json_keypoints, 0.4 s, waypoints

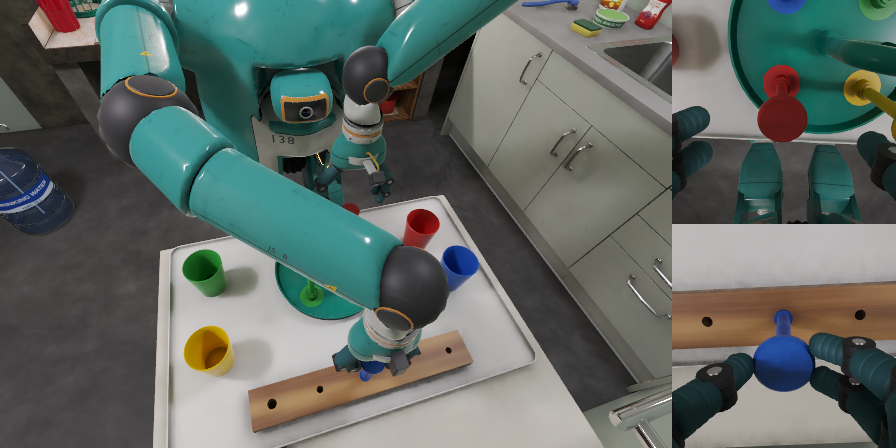R 581 -2 132, 1 1 -100, 0 100 1, 32, tips 0 -27 146, 12 23 147, -12 23 147. L 305 52 169, 0 -2 -100, 0 -100 2, 88, tips 0 53 145, 12 -52 147, -12 -52 147. Base. Camera 683 -112 628, -57 20 -80, 28 96 4
{"right": {"points": [580.1, -3.4, 251.6, 580.7, -28.7, 131.4, 580.9, 23.7, 131.8], "thumb": [0.0, -26.6, 146.1], "index": [11.5, 22.9, 147.0], "middle": [-11.5, 22.9, 147.4]}, "left": {"points": [305.0, 54.1, 289.3, 305.0, -2.1, 170.3, 305.4, 106.1, 168.4], "thumb": [0.0, 53.5, 145.5], "index": [11.5, -51.8, 146.8], "middle": [-11.5, -51.8, 146.7]}, "base": [0.0, 0.0, 0.000]}

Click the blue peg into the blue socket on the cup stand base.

{"right": {"points": [580.3, -3.4, 255.2, 580.8, -19.8, 135.1, 580.9, 14.7, 135.4], "thumb": [0.0, -4.1, 137.9], "index": [11.5, 8.0, 142.4], "middle": [-11.5, 6.8, 141.8]}, "left": {"points": [307.0, 58.2, 288.1, 306.9, 1.7, 169.1, 307.3, 110.5, 167.1], "thumb": [0.0, 53.2, 145.3], "index": [11.5, -51.6, 146.5], "middle": [-11.5, -52.2, 146.7]}, "base": [-0.2, 0.0, 0.000]}
